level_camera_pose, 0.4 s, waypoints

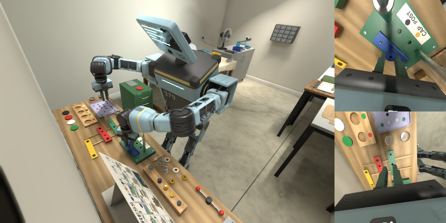R -378 540 885, 0 100 2, 75 -1 66, 15. L -185 696 630, 0 100 1, 95 1 -33, 26. Base. Camera 761, 3 58 82, 100 -5 0
R405635471500600502575499566015 L454674408500600501595501467026 B500500500

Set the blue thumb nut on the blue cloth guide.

L454678408499600501594501467022
